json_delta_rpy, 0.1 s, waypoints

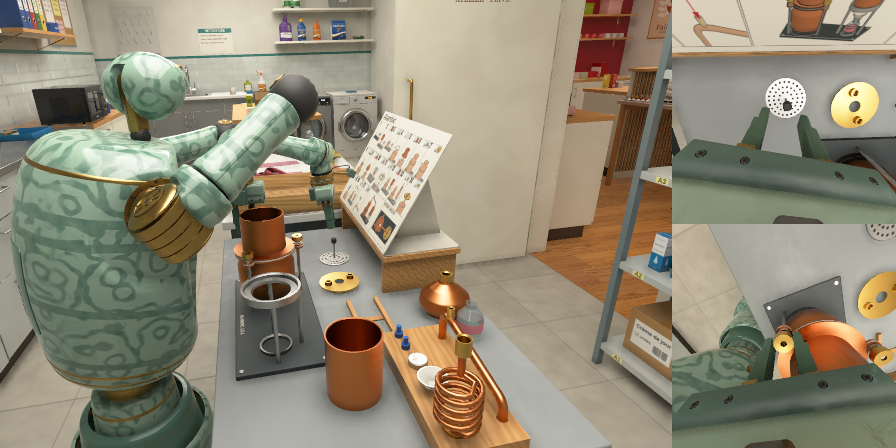R 334 73 173, -1 0 -100, 89 -46 0, 26. L 608 97 120, 12 -8 -99, -57 -82 0, 40. Base. Camera -23 -925 582, 50 79 -36, 84 -54 -3

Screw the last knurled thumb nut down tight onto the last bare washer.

{"right": {"position": {"x": 3.1, "y": 1.9, "z": 0.0}, "rotation": {"roll": 0.5, "pitch": -0.2, "yaw": 4.3}, "grip": 0.31}, "left": {"position": {"x": 0.3, "y": 0.8, "z": 0.2}, "rotation": {"roll": -0.1, "pitch": 0.0, "yaw": 0.7}}, "base": {"forward": 0.1, "left": -0.1, "turn_left": 0.0}}
